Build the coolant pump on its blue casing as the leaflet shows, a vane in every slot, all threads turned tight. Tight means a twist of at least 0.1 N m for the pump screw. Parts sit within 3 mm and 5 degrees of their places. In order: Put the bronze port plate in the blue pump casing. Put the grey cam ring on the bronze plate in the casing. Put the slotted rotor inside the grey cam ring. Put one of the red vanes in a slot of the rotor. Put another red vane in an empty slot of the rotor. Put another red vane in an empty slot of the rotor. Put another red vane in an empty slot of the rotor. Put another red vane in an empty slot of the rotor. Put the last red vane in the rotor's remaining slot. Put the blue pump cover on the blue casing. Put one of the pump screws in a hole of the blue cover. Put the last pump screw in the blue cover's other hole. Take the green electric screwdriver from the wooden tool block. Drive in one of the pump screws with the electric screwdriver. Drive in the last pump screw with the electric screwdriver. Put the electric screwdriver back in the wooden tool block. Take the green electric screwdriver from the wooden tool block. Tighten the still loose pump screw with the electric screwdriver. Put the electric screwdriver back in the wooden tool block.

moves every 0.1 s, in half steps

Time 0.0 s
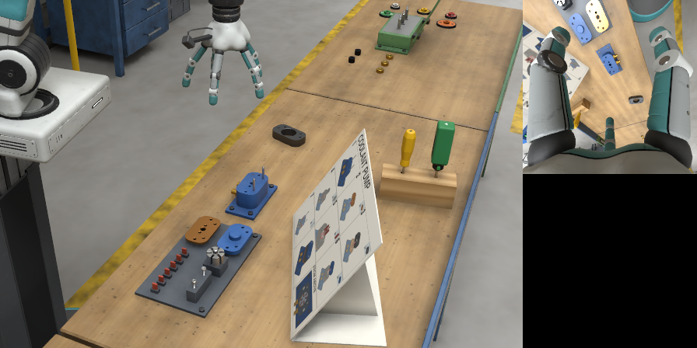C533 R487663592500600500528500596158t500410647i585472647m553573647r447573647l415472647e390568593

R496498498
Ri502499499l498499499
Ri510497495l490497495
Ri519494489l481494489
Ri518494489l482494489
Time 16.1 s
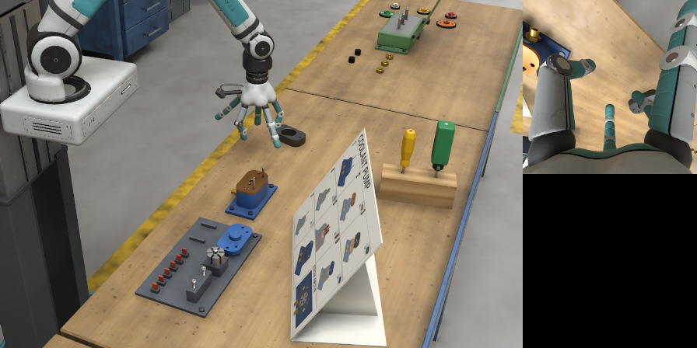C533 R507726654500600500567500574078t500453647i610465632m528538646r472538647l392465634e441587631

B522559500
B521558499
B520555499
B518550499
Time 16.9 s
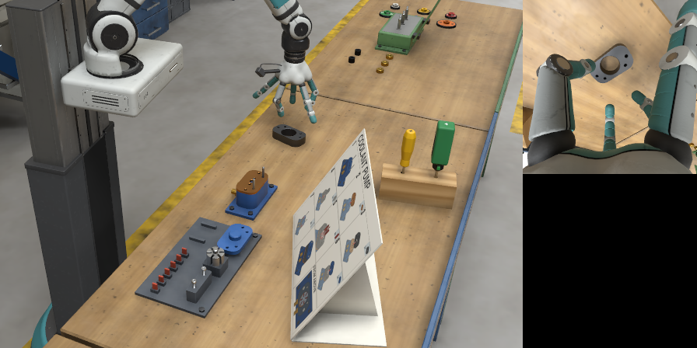C533 R532726686500600500567500574078t500453647i610465632m528538646r472538647l392465634e466586665

hold
hold
R498498501
hold
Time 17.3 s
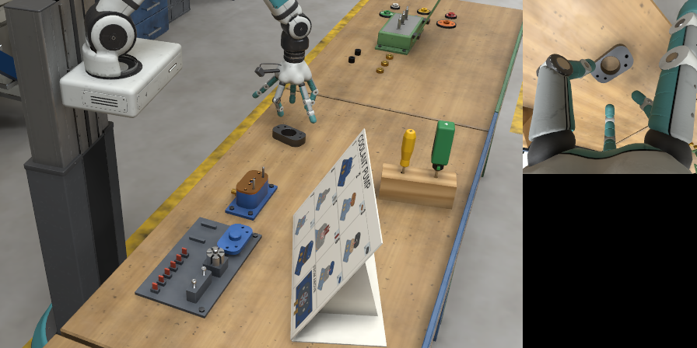C533 R531726685500600500567500574078t500453647i610465632m528538646r472538647l392465634e467586665

hold
hold
hold
hold
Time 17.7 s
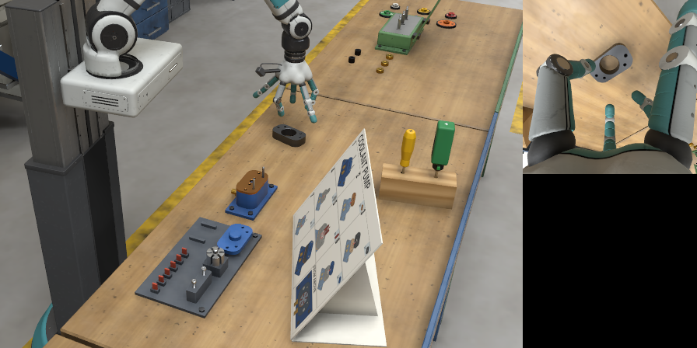C533 R531726686500600500567500574078t500453647i610465632m528538646r472538647l392465634e467587665

hold
hold
R497516499
R497534499
R497548502
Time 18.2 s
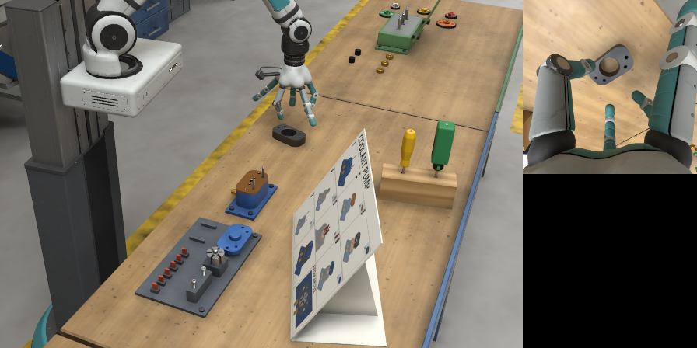C533 R531730686500600500567500574078t500453647i610465632m528538646r472538647l392465634e469589666

R497554502
R497556502
R497554499
R497546499
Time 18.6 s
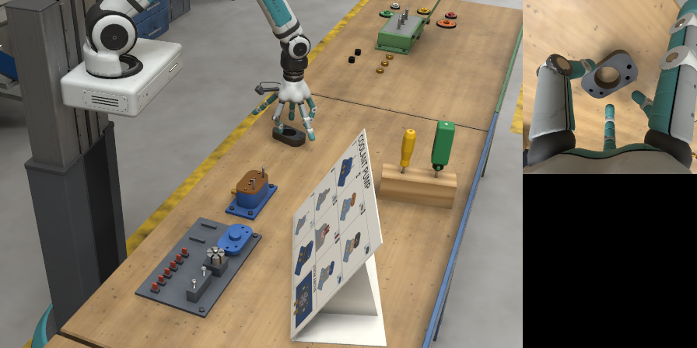C533 R531742687500600500567500574078t500453647i610465632m528538646r472538647l392465634e476596669

R497534499
R497522499
R496514498
hold
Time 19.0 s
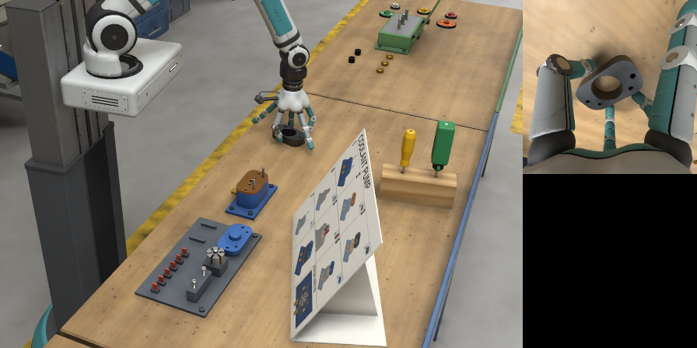C533 R531748687500600500567500574078t500453647i610465632m528538646r472538647l392465634e479600670

R497500499
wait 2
Rt500502500i503499497m499499500r501498500l495499495
Rt500505500m497496500r503496500
Rt500505500r503496500
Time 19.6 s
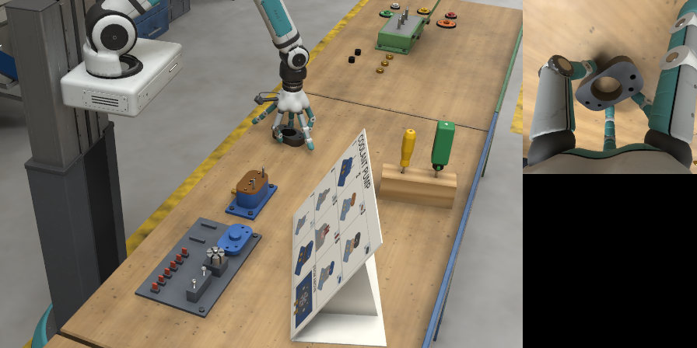C533 R531749687500600500567500574072t500456647i610465632m526536646r474536647l391465633e479600670

Rt500505500m497496500r503496500
Rt500505500m497496500r503496500
Rt500505500r503496500l496498496
R499498498t500500499m497496500r503496500
Rt500506498i502499498m498497499r503496499
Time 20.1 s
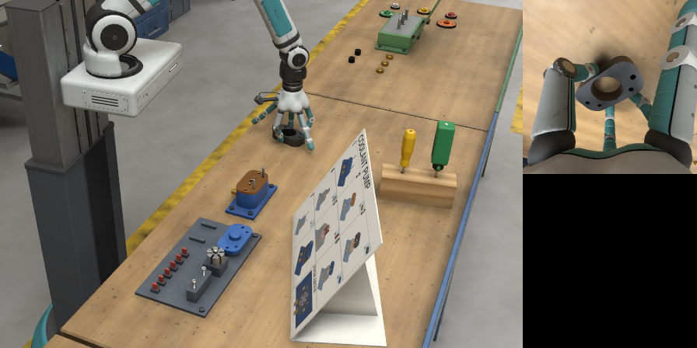C533 R531749687500600500567500574063t500459647i610464632m523532647r477532647l391464632e479600670

Rt500518494i500499500m492489496r508489495l499500499
Rt500528488i497501503m488483492r513482491l502501502
R497496499t500530486i494502505m487480490r513479489l505502504
R497490499i493503506m488479490r512478490l506502505
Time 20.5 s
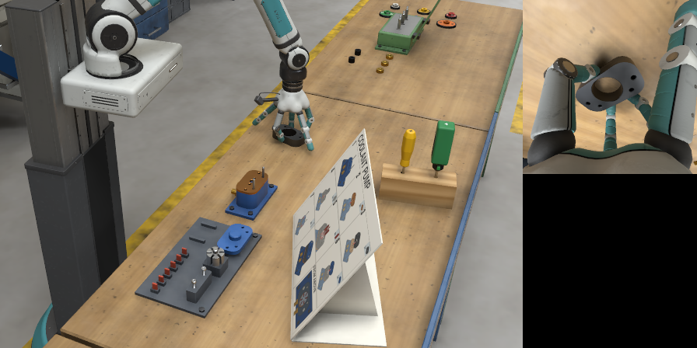C533 R531749687500600500567500574058t500462646i606465635m520531646r480531646l394466636e479600670

R499478498i494502505l506502504
R497460495500508500500i495502504m490479491r510478491l506502504
R493444485500518500500
R485428465502526499500m490478491l506502504
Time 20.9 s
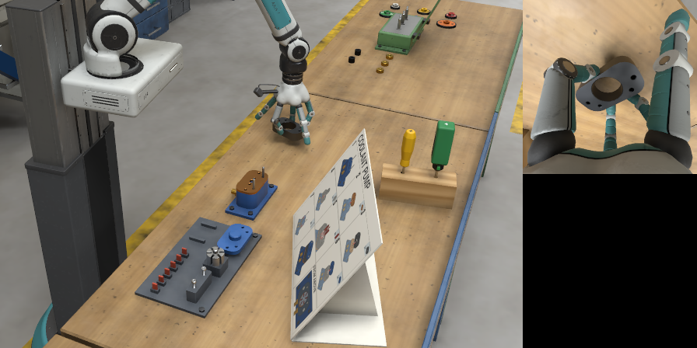C533 R530741684500600500574500568058t500462646i601468639m520531646r480531646l401468640e475595668

R480424444502532499500m491478491r509477490l506502503
R475434429500536500500
R472448421498536501500i499500500l503501502
R472458416498536501500r509477490l504501502
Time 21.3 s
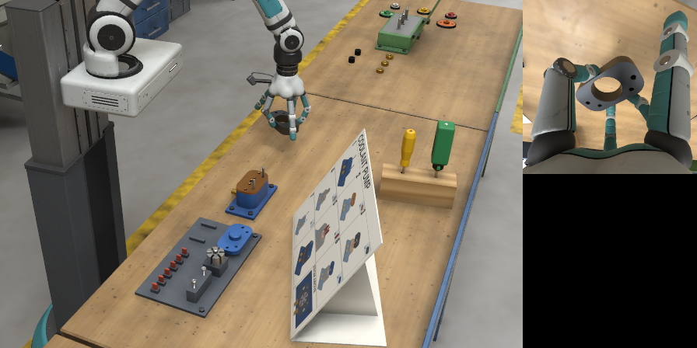C533 R525728669500600500589500545058t500462646i599468640m520531646r480531646l406470643e466584659

R470466413500536500500
R469472411500536500500i496501502m492477491r508476490l502501501
R468474410500534500500i494502503l502501501
R469478408498534501500
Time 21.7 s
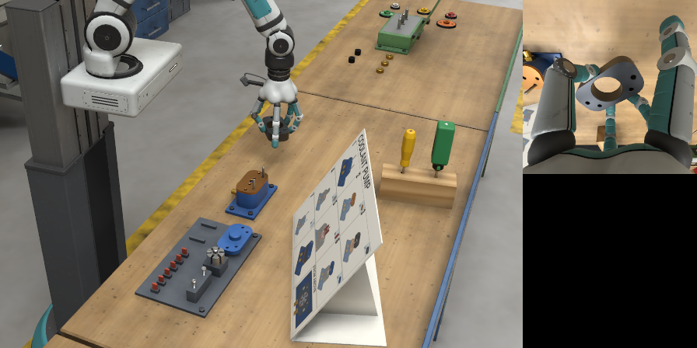C533 R519723649501600501598499520058t500462646i595469642m520531646r480530646l410471645e458579649

R469480408498536501500i494502503m493477490r508476490
R468484410498536501500
R468486410500536500500
R468488410500536500500
